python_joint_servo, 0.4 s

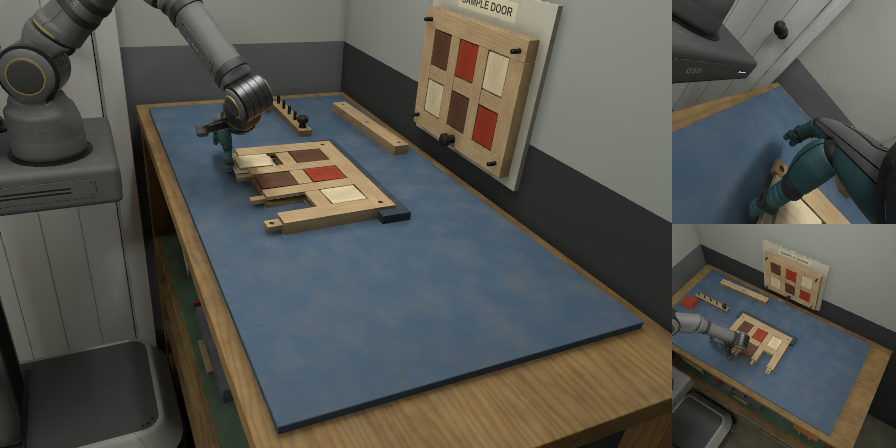R joints 14 36 -29 102 49 92 -155, 372 -111 35, 0 23 -97, 0 97 23, 81, tips 13 -9 103, 18 88 105, 3 88 105. Torso joints 525. Base. Camera 146 -1148 482, 37 79 -49, 92 -39 6
arm.servo_j([0.251, 0.637, -0.511, 1.777, 0.863, 1.609, -2.697])
arm.gripper.move(0.081)
arm.move_thumb(0.013, -0.009, 0.103)
arm.move_index(0.018, 0.088, 0.105)
arm.move_middle(0.003, 0.088, 0.105)
torso.move(0.525)
base.move(0.000, 0.000, 0.000)

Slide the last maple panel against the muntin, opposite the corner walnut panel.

arm.servo_j([0.246, 0.673, -0.502, 1.714, 0.890, 1.621, -2.669])
arm.move_thumb(0.012, -0.009, 0.103)
arm.move_middle(0.003, 0.089, 0.105)
